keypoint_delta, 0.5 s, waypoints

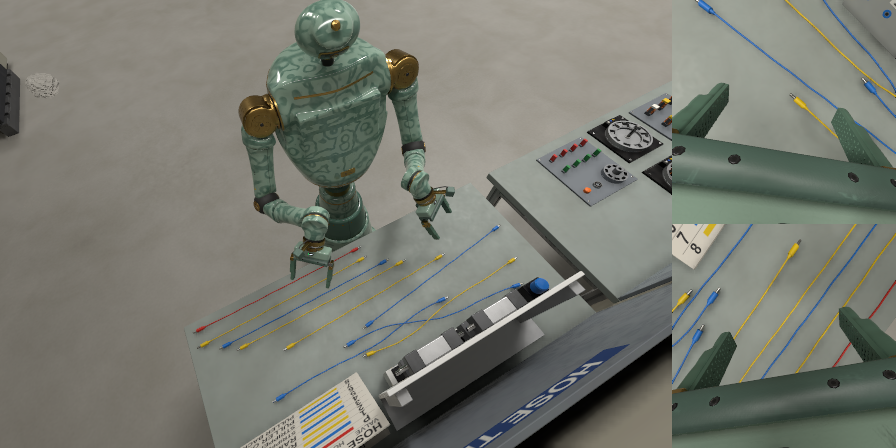R -146 967 353, -16 78 -60, -97 0 26, 110. L 311 970 551, 53 79 -30, -49 0 -87, 110. Base. Camera 1132, -6 86 50, 100 6 0

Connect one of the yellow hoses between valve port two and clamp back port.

R500500500 L500500500 B570546517
